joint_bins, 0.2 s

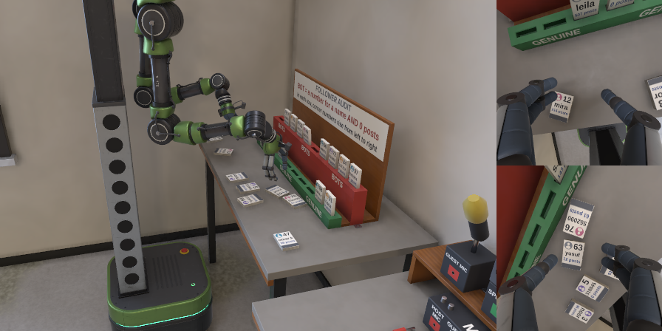R joints 31 -8 113 41 -76 109, 466 -362 120, 23 -7 -97, -79 -60 -14, 65, tips 0 -42 146, 12 41 147, -12 41 147. L joints -23 -13 121 31 -86 91, 414 46 132, 38 2 -93, -29 -95 -14, 65, tips 0 42 145, 12 -41 147, -12 -41 147. Torso joints 712. Base. Camera -63 -1709 824, 26 87 -43, 96 -28 1

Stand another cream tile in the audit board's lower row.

115 140 102 111 139 162 134 128 128 128 128 128 128 128 128 128 152 138 100 141 95 111 133 128 128 128 128 128 128 128 128 128 128 128 128 128
